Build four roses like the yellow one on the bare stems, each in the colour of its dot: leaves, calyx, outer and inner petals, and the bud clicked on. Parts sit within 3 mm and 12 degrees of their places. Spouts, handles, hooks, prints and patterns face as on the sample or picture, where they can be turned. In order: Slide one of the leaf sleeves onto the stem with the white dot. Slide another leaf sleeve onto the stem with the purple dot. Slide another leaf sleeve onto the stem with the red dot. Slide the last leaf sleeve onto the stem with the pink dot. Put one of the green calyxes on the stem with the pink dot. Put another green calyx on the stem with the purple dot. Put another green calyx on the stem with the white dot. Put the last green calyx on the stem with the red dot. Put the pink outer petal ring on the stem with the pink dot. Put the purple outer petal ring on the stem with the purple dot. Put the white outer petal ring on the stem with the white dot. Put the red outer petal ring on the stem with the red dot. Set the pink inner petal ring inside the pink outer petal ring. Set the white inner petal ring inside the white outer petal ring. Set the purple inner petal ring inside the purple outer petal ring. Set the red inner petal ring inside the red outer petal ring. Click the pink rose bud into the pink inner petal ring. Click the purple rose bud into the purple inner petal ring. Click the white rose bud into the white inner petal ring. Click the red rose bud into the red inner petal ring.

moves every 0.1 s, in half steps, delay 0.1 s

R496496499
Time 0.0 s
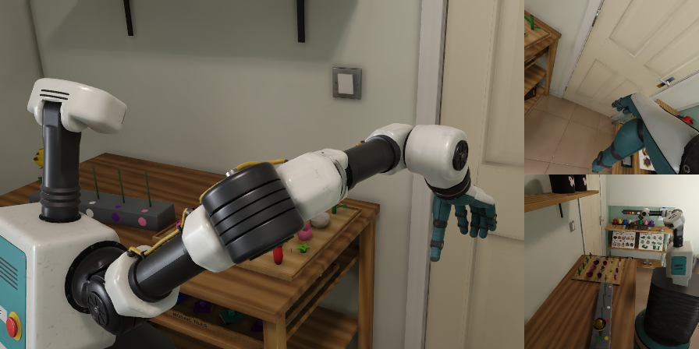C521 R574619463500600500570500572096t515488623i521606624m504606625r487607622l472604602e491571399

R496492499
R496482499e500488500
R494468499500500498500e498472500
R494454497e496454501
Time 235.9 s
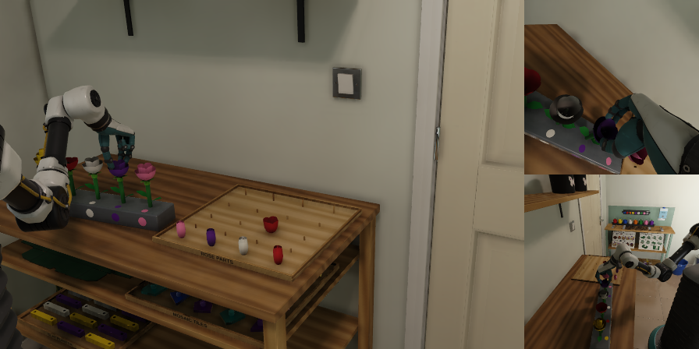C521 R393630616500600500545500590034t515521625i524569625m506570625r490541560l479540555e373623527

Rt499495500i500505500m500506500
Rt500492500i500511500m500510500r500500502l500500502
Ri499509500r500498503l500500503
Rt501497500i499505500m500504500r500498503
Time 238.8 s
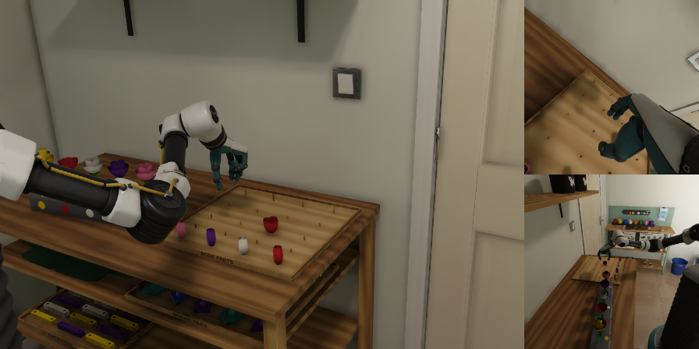C521 R472638589500600500552500585050t515514624i523579625m506579625r490540566l479539560e442611492

R591536466500502500500
R580538471500502500500
R561540476
R537538484500502498500
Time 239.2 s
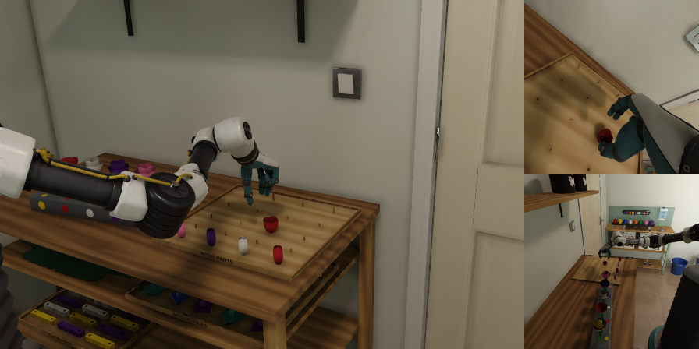C521 R491647583500600500553500585050t515514624i523579625m506579625r490540566l479539560e447606487

R518532491
R505520497
R498508498
hold
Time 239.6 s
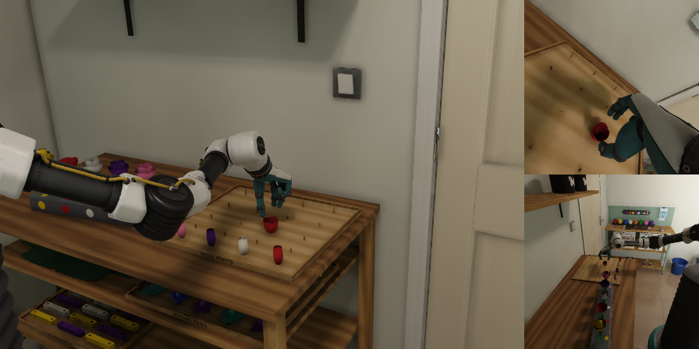C521 R496654581500600500554500584050t515514624i523579625m506579625r490540566l479539560e445608488

hold
hold
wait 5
R498508500
R498520500
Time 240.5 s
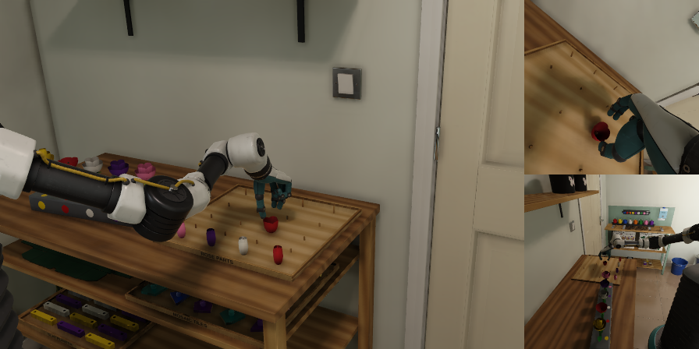C521 R496655581501600500554500584050t515514624i523579625m506579625r490540566l479539560e445608488

R496528499
R496528497
R498520498
R498512498
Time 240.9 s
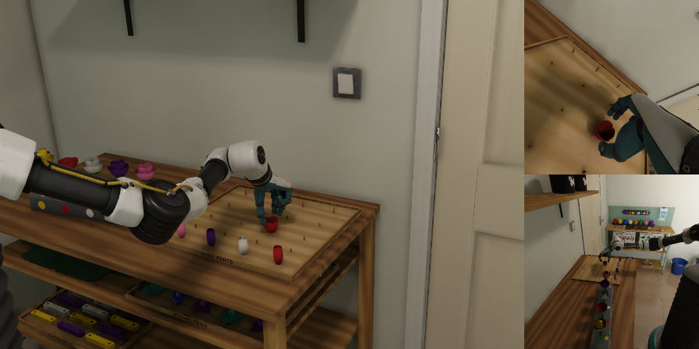C521 R496660581500600500554500584050t515514624i523579625m506579625r490540566l479539560e443611490

hold
hold
hold
Rt500505500i500495500m500495500
hold
